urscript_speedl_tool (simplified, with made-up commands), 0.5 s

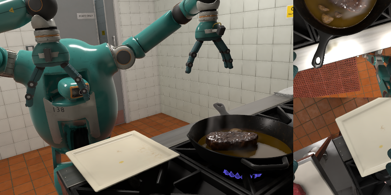R -249 149 618, 0 100 0, 98 0 21, 126, tips 0 -75 146, 12 74 147, -12 74 147. L 202 124 805, 0 100 0, -97 0 -24, 126, tips 0 75 145, 12 -74 147, -12 -74 147. Camera 1266, -2 26 97, 100 8 0

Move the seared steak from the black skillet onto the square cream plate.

right: speedl(in_tool([0.000, 0.000, 0.000, 0.00, 0.00, 0.00]), a=5)
right: rq_move(0)
right: set_thumb([0.000, 0.000, 0.000])
right: set_index([0.000, 0.000, 0.000])
right: set_middle([0.000, 0.000, 0.000])
left: speedl(in_tool([0.010, -0.050, 0.036, -0.01, 0.07, -0.46]), a=5)
left: rq_move(0)
left: set_thumb([0.000, 0.000, 0.000])
left: set_index([0.000, 0.000, 0.000])
left: set_middle([0.000, 0.000, 0.000])
